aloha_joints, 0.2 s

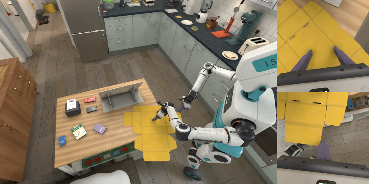R joints 75 30 -110 109 -122 59 61, 398 -58 760, 16 17 -97, 49 -87 -7, 0. L joints 80 25 -110 83 -118 56 68, 573 118 778, 35 -2 -94, -6 -100 0, 90. Torso joints 377. Base. Camera 410 791 1913, 30 -57 -76, -87 -49 2
[1.400, 0.428, -1.913, 1.447, -2.054, 0.982, 1.192, 0.70, 1.305, 0.518, -1.912, 1.901, -2.138, 1.038, 1.065, 0.00, 0.377, 0.000, 0.000, 0.000]

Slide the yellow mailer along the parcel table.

[1.392, 0.413, -1.916, 1.468, -2.065, 0.987, 1.204, 0.70, 1.303, 0.535, -1.915, 1.928, -2.152, 1.042, 1.076, 0.00, 0.377, 0.000, 0.000, 0.000]
